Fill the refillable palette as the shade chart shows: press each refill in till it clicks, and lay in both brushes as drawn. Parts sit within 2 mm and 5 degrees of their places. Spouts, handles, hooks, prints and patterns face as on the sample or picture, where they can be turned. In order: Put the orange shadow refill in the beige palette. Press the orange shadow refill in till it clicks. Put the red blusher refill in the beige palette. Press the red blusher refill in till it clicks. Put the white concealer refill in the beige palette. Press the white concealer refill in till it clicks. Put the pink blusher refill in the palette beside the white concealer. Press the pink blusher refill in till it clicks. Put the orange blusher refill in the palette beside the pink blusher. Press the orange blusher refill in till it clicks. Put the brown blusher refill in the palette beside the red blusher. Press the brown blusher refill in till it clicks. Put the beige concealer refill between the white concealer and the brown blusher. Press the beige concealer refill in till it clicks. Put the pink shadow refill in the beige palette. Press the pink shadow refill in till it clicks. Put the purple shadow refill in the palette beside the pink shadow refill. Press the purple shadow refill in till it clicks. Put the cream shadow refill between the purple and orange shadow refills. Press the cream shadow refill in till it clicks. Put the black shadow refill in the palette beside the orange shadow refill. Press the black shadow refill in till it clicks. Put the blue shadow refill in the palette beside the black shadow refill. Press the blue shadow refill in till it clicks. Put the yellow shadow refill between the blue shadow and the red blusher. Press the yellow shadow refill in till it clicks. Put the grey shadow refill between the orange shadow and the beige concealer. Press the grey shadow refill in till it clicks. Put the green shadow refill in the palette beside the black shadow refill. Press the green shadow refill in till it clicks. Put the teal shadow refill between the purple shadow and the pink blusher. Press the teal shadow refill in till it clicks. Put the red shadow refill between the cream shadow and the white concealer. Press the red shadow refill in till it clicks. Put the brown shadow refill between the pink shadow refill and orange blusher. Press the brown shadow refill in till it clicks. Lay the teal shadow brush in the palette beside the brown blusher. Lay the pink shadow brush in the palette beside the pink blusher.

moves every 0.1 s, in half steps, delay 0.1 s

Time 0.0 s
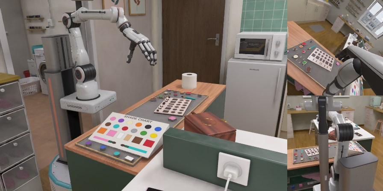C519 R493565585499600500590501456136t521485675i530648677m506649678r482650673l460647646e380506659

hold
B501495500
B503483500
B507467500
B509455500
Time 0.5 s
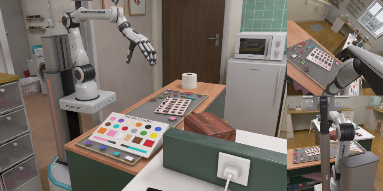C519 R492565581499600500590501456136t521485675i530648677m506649678r482650673l460647646e379506656

B510449500
B510450500
B509458500
B506471500
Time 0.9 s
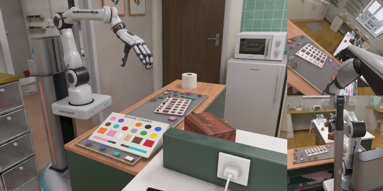C519 R486565559499600500590501456136t521484675i530648677m506649678r482650673l460647646e374506635

R500498504 B503487500
hold
hold
hold
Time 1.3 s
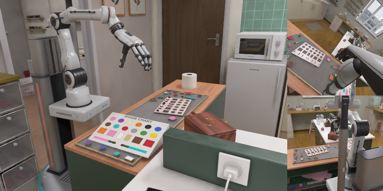C519 R485565554499600500590501456136t521484675i530648677m506649678r482650673l460647646e372505628

hold
hold
R500508500e500508500
R500524500e500524500
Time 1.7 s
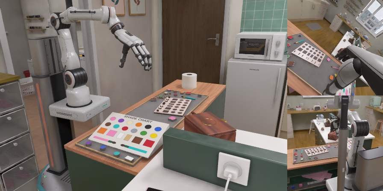C519 R485565554499600500590501456136t521484675i530648677m506649678r482650673l460647646e372506628

R498540499e500538500
R498548499e500544500
R500550500e500544500
R500548500e500542500
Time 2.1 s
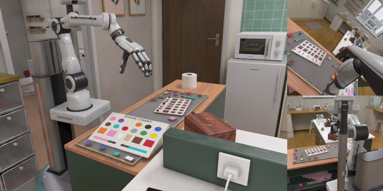C519 R485575554499600500590501456136t521484675i530648677m506649678r482650673l460647646e372512628

R498538499e500540500
R498526499e500540500
Re500526500
hold
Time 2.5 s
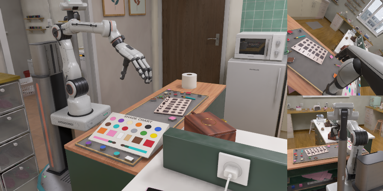C519 R485582554499600500590501456136t521484675i530648677m506649678r482650673l460647646e372522628

hold
hold
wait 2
Ri498500500m500488500r500497501
Ri496500500m500457491r500465500l501486506
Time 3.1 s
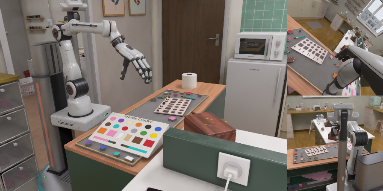C519 R485582554499600500590501456136t521484675i530648677m506649678r482650673l460647646e372523628

Ri493500499m501425462r501423476l505444506
Ri494500499m503431441r503418439l510413476
Rm506461441r503447429l508429440
Rm503488469r503484452l504466438
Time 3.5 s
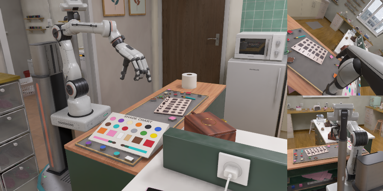C519 R485582554499600500590501456105t521484675i523648676m506574641r483572647l465588650e372523628

Rm500497487l501497463
Rm500499495l501501491
Rr500500497l501500497
Rr500500497l500500498
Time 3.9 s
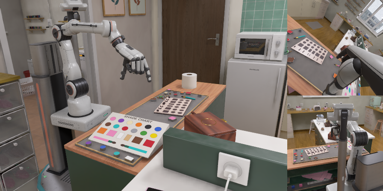C519 R485582554499600500590501456099t521484675i522648676m509561607r486556599l470555587e372523628

Rr500500497l500500498
Rr500500498l500501498
Rr500501498
Rt500502501i499493502
R506502507500502500500t500507501i499486502
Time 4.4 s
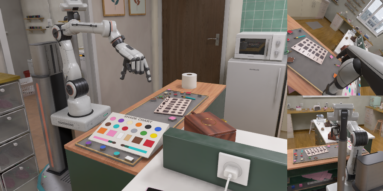C519 R485582554499600500590501456099t521484675i522648676m509561606r486557595l470555585e372523628

R516508518500506500500t500512502i500482502
R531518537500510500500t500514501i500487500
R548526553500516500500i500489500
R559532563500518500500i500489500
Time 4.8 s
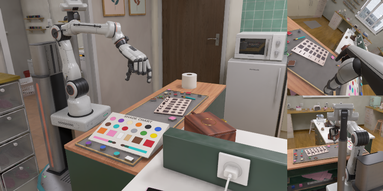C519 R490585560499600500587501450075t522499679i521628678m509561606r486557594l470555585e371523626

R563532567501520498500t500503498i500488500
R564534570501522498500t500509499i500488497
R562534571501522498500t500511500i500488490
R563534572501520498500t499512500i501488481
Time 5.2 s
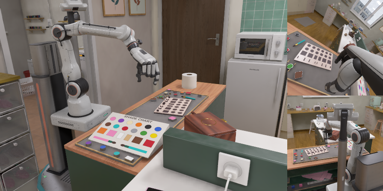C519 R504592575499600500578501437059t522507676i521612676m509561606r486557594l470555585e374521620

R562534569501520498500t500512499i502489482
R562534569501520498500t500511495i502490489
R564534570501522498500t500510491i501491497
R564534570503522499500t501511483i501497500
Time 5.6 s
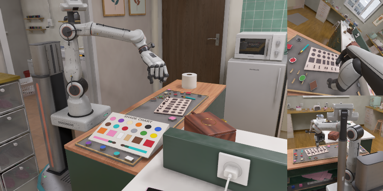C519 R518600590499600500567500426037t522521674i524597657m509561606r486557594l470555585e387520616

R562536569503520499500t502511483i501497500
R562534569501520498500t502510488i500498500
R562534569501520498500t501509495
R562534569503520499500t499497503i500498499
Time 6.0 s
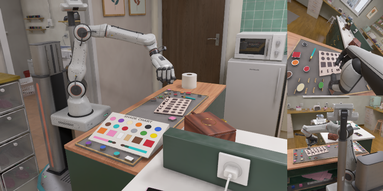C519 R532608606499600500554500416021t524535655i524593657m509561605r486557594l470555585e407522618

R562534569502520501500t499498502i501496498m500500498r500500497l501500498
R562532569500520500500t500497499i500499500m500501500r499500500l501500500
R562532571501520498500t502506497i500501501
R558532565501518498500t501502497i500500501r500500501l500500501
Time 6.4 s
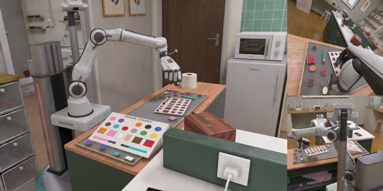C519 R546615622499600500539500408021t523535656i525591656m509562605r486557593l470555584e427530625

R553530561501518498500t501504499i500501500
R541522548503514499500i500499499
R528514531503508499500t500503500i499501500
R512504512
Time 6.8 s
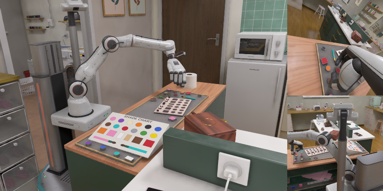C519 R557622634499600500527500404017t524539654i525592656m509562605r486557594l470555585e444543633

R503500504501500498500i500501500
R498496499
hold
hold
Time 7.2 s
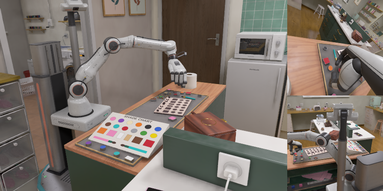C519 R558622635499600500527500404016t524541654i525593656m509562605r486557594l470555585e446545634

hold
R498496499
R496494498
hold
hold
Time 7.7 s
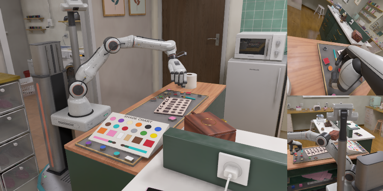C519 R558622635499600500527500404016t524541654i525593656m509562605r486557594l470555585e446545634

hold
R499498497
R502500496
R503510493
R507522490
